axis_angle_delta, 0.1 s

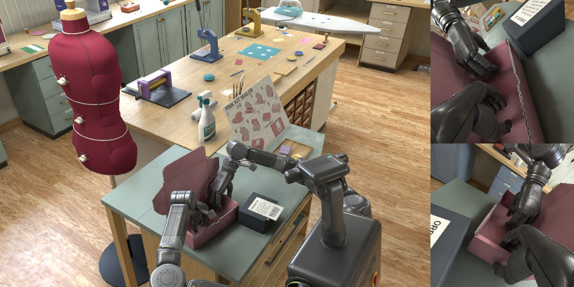R 535 -129 875, -9 2 -100, 17 99 0, 26, tips 16 29 123, 21 69 125, 4 71 125, -13 69 121, -28 69 109. L 551 12 860, 5 11 -99, -18 98 10, 26, tips 15 -26 124, 21 -67 125, 4 -68 126, -13 -68 122, -28 -70 109. Base. Camera -92 731 1920, 50 -65 -58, -80 -60 -2

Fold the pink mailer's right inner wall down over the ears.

right position: 0.1 -0.3 -0.4; rotation: 0.13 0.99 -0.01 1.7; gripper: 0.7; thumb: 0.0 0.7 -0.2; index: 0.0 -0.6 -0.1; middle: 0.0 -0.3 -0.1; ring: 0.0 -0.2 0.0; little: 0.0 -0.2 0.0
left position: 0.0 0.0 -1.2; rotation: 0.98 0.20 0.09 1.1; gripper: 3.7; thumb: 0.0 0.0 0.0; index: 0.0 -2.1 0.2; middle: 0.0 0.0 -0.1; ring: 0.0 0.0 0.0; little: 0.0 0.0 0.0
base: 0.0 0.0 0.0
